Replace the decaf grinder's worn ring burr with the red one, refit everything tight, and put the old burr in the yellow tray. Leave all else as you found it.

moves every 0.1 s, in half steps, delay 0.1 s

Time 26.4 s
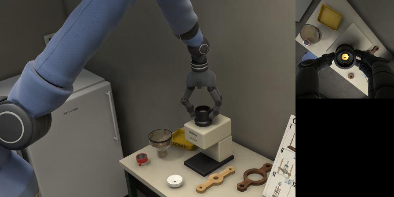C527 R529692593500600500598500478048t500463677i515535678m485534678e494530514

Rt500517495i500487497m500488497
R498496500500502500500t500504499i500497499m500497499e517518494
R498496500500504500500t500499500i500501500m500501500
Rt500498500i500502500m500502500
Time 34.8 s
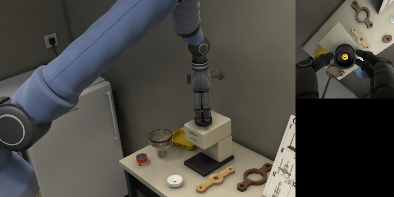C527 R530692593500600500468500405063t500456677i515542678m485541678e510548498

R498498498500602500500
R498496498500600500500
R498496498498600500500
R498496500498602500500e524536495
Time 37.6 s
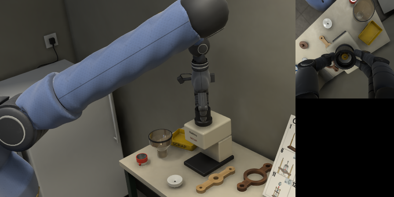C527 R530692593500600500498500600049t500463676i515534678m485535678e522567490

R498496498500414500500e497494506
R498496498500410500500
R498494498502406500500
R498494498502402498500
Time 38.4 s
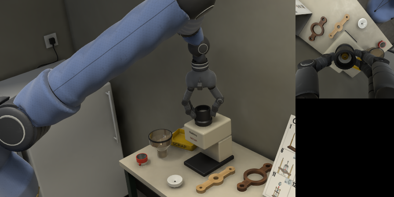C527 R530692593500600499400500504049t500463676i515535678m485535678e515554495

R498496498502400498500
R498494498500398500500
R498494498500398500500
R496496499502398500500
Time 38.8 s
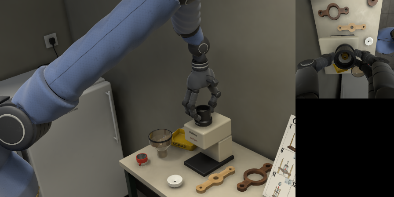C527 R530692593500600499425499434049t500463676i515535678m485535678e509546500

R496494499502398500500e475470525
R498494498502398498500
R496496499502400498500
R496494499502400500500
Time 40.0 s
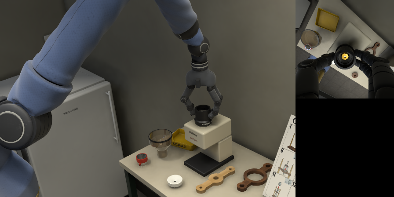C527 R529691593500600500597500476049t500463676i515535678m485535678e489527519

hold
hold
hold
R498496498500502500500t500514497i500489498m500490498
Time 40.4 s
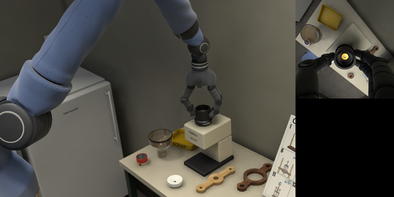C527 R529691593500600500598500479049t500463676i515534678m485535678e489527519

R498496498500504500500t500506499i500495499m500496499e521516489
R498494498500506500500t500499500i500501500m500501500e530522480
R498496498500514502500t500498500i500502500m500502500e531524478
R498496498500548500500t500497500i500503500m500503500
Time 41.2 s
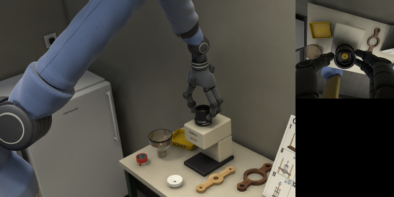C527 R529691593500600500558500419061t500456677i515541678m485540678e500535507

R498498498500602500500
R498496498500600500500
R498496498498602502500
R498496498498602502500e531538486
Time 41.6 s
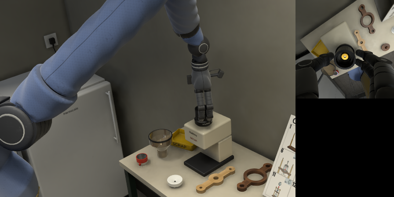C527 R530691593500600501496501400062t500457677i515541678m485541678e505541502

R498498498498600500500
R498496498500602498500
R498498498500602500500
R498498498500602500500
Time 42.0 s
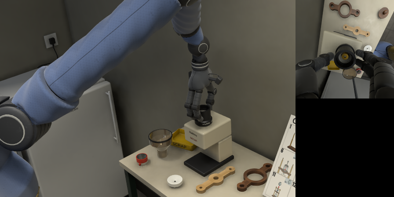C527 R530691593500600501422500438062t500457677i515541678m485541678e513551496

R498496498498600500500
R498496498498600500500e521536493
R496498499498602500500
R496496499500602500500
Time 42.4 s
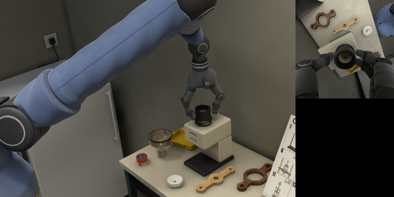C527 R530691593500600500400500499062t500457677i515541678m485541678e516556493

R498496496500600500500
R498496496500596502500e516528496
R498498498500592502500e507512505
R496496499498588500500
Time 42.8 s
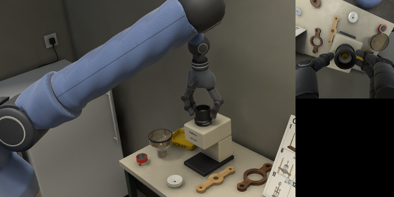C527 R530691593500600500425500567062t500457677i515541678m485541678e520563490

R496496499498588500500
R496498499500592500500
R498498498500596500500
R498496498500596500500
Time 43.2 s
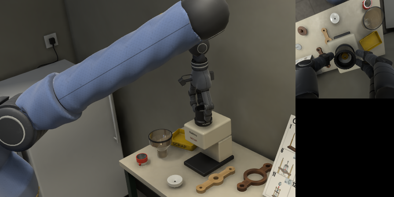C527 R530691592500600500484500599062t500457677i515541678m485541678e522568489

R496496499500596500500t500505500i500495500m500495500e514530496
R496496499500596500500
R496496499500592500500t500505500i500495500
R498498500500560500500t500505500i500495500m500495500e504510501
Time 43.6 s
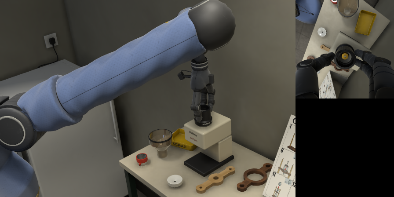C527 R529691593500600500553500585055t500460677i515538678m485537678e525574488

Rt500501500i500495500e495488507
R498496498500498500500t500502500i500499500m500499500e491478509
R496496499500486500500t500509498i500495499m500496499e491478507
R498496496500456500500t500516496i500491497m500491498
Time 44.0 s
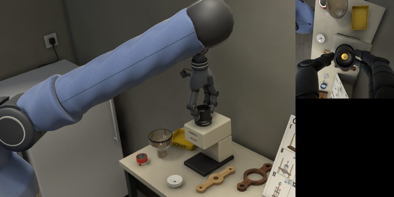C527 R529691593500600499564500577052t500461677i515536678m485536678e524571489

R498498498502422500500t500517496i500488497m500489498e489476509
R498496498502406500500t500517496i500487497m500488497
R498496498500402500500
R498496498500404500500
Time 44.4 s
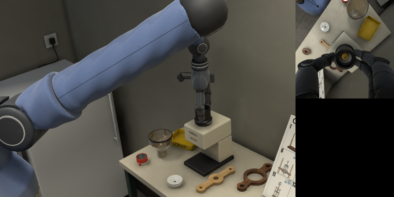C527 R530691593500600499505501600050t500463676i515535678m485535678e521564491

R498496498502410498500e497494504
R498496498502414498500
R498496498500408500500
R498496500500402500500
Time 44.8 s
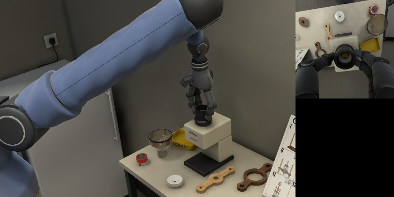C527 R530691593500600500449500586049t500463676i515535678m485535678e519562491

R498496500502400500500
R498496498502398500500
R498496498502398500500e478468521
R498496498502398498500
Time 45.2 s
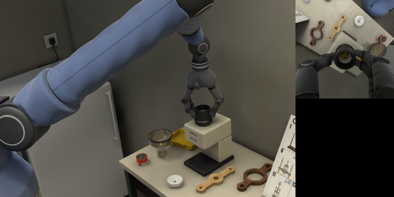C527 R530691593500600500402500519049t500463676i515535678m485535678e514552496

R498494498502398498500
R498496498500398500500
R498496498500400500500
R496496499502398500500e475470527
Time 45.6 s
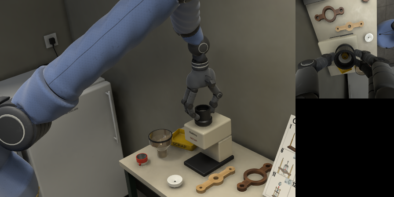C527 R530691593500600500411500454049t500463676i515535678m485535678e510547499

R496496499502398500500
R496494499502398498500
R498496498502400498500
R498496498500400500500
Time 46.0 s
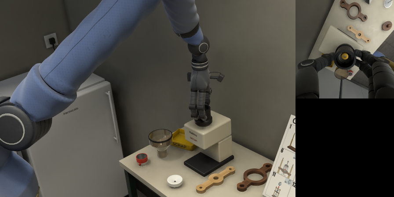C527 R530691593500600500476500403049t500463676i515535678m485535678e502537506

R496494499500398500500
R496496499502398500500e472474534
R498496496502398500500
R498494496502398500500
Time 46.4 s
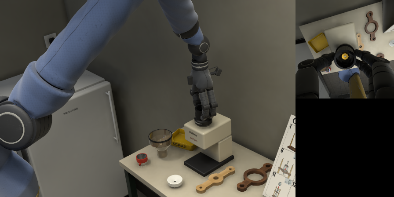C527 R529691593500600500541500409049t500463676i515535678m485535678e497532511

R498496496502398500500
R498496496502400500500
R498494498502406500500
R498492498500440500500
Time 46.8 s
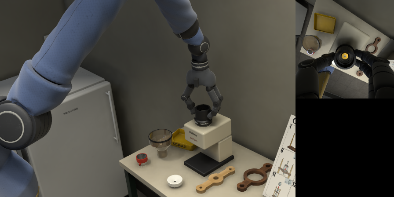C527 R529691593499600500595501469049t500463676i515535678m485535678e488526520

R498490498e506506499
R498492498
hold
hold
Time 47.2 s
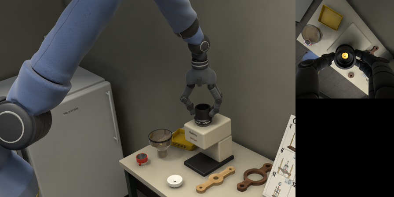C527 R529690593499600500598501478049t500463676i515535678m485535678e488526519

hold
R498480498502500500500e518510480
R498466498e525512457
R500452496e524512451
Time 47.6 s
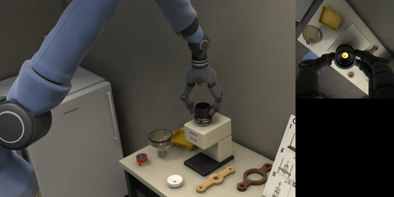C527 R529688593499600500598501478049t500463676i515535678m485535678e488526517

R498448498e519510457
R492456499500504500500e516510468
R488472498498508500500e517514478
R479482497498510500500e525522475
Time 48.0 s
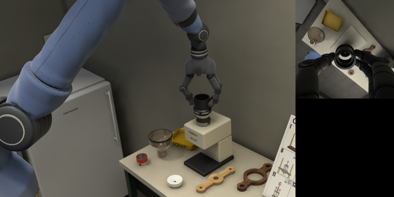C527 R529679593499600501597501476049t500463676i515535678m485535678e491527506

R467486492500516500500e536530463
R438488488500534500500e555552441
R411492481498554500500e557560440
R403508480498568500500e544550464
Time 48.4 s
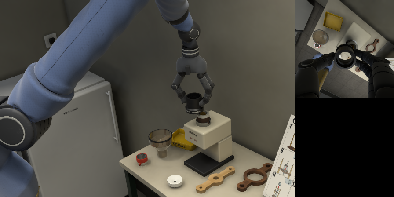C527 R519677591499600501591501458049t500463676i515535678m485535678e498532495

R405522484498572500500
R416542486498576502500
R430558487498578502500
R444570489500582502500
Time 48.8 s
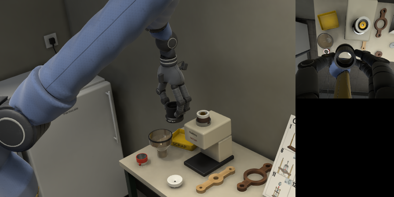C527 R499686588500600500549500413049t500463676i515535678m485535678e508544491

R454580490500586502500
R463586491500588502500
R469592492500588500500e541568539
R473596493500588500500e538570544
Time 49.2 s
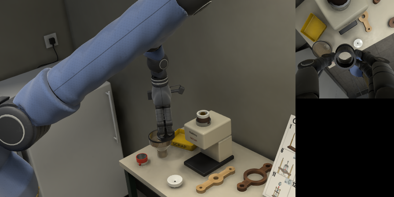C527 R491705586501600500486500401049t500463676i515535678m485535678e517557499

R479598497500584500500
R485598496500576500500
R492592497502564500500
R494580497502550500500
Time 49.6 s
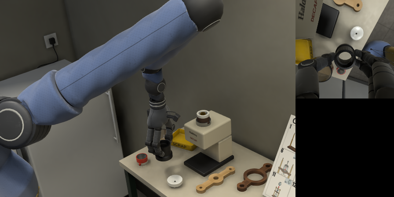C527 R488724586501600499439500421049t500463676i515535678m485535678e522568507

R496566497502534500500
R496550499502522500500
R498534498
R498520498
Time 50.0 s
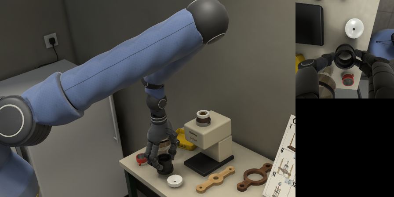C527 R488738585501600499422500437049t500463676i515535678m485535678e526579513

hold
hold
R498496498
hold
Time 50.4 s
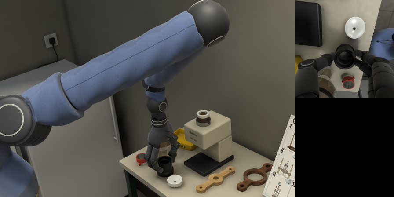C527 R488740585501600500422501437049t500463676i515535678m485535678e526581514

Rt500510498i500493499m500493499
R498498500500502500500t500502500i500499500m500499500
Rt500499500i500501500m500501500
R498496498500502500500t500498500i500502500m500502500
R498488498t500497500i500503500m500503500
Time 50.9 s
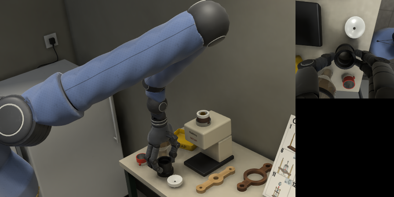C527 R488740586501600500421500438054t500461677i515537678m485537678e526581514

R498468498t500494500i500507500m500506500
R498444498502502498500t500498500i500503500m500502500e500486466
R498422498505508495500m500501500e501486445
R496414497509512491500e497476444
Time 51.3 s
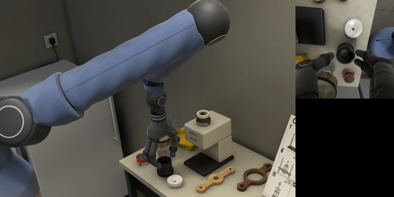C527 R488732585502600501420502439061t500457677i515541678m485541678e526579510

R498418496516514484500e482448456
R500426498524518479500e471430465
R502426498529522476500e475442459
R506420497535528473500e482458450
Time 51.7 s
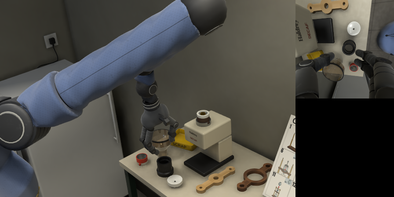C527 R489716586515598515415520451060t500458677i515541678m485541678e522568500

R514412498534532480500e479458446
R524404501525536493500
R537404505517540504500
R550410510513542508500
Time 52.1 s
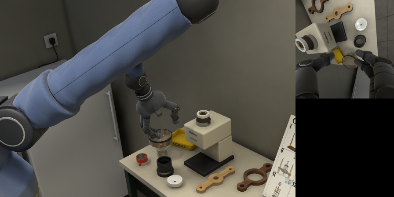C527 R495694586531591529408536483060t500458677i515541678m485540678e515555485

R564422514506540513500
R581440516497538521500
R587460517487536528500
R583478520480530533500e503502528
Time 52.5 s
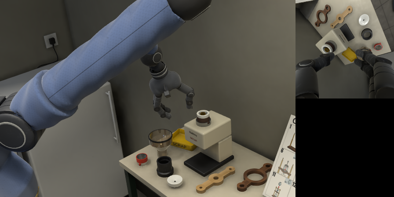C527 R509682589526594522404525508060t500458677i515541678m485540678e512551477

R577492519476524533500
R575500517476522531500
R562506512481516525500
R539508505490510513500
